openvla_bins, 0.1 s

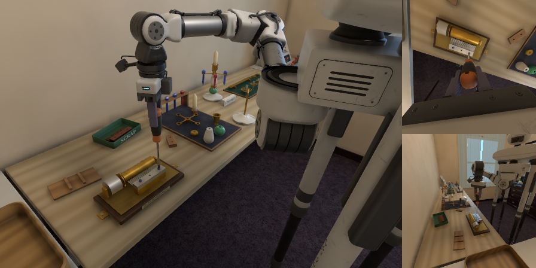R -121 -41 639, -3 85 52, 11 -52 85, 31. Base. Camera 1348, 5 -84 -54

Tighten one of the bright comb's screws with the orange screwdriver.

128 128 129 125 166 152 0 128 128 128
